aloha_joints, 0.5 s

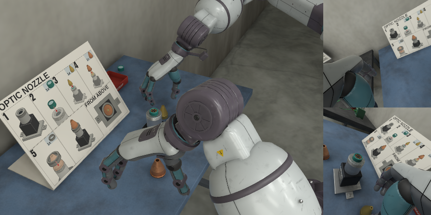R joints 139 46 -102 115 71 -55 45, 740 -61 893, 1 1 -100, 85 52 1, 60, tips 21 18 153, 33 98 154, 9 98 154. L joints 83 73 -6 114 76 -101 25, 627 496 1097, 0 0 -100, -100 0 0, 119, tips 21 14 152, 30 -130 154, 6 -130 154. Torso joints 276. Base. Camera 465 975 1674, 21 -76 -61, -97 -24 -3
[1.455, 1.275, -0.098, 1.984, 1.335, -1.763, 0.432, 1.00, 0.021, 0.014, 0.152, 0.030, -0.130, 0.154, 0.006, -0.130, 0.154, 2.434, 0.807, -1.782, 2.007, 1.245, -0.956, 0.793, 0.50, 0.021, 0.018, 0.153, 0.033, 0.098, 0.154, 0.009, 0.098, 0.154, 0.276, 0.000, 0.000, 0.000]

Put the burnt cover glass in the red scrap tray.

[1.459, 1.274, -0.099, 1.983, 1.335, -1.764, 0.431, 1.00, 0.021, 0.013, 0.152, 0.030, -0.130, 0.154, 0.006, -0.130, 0.154, 2.520, 0.669, -1.726, 1.953, 1.332, -1.035, 0.855, 0.50, 0.021, 0.018, 0.153, 0.033, 0.098, 0.154, 0.009, 0.098, 0.154, 0.275, 0.000, 0.000, 0.000]
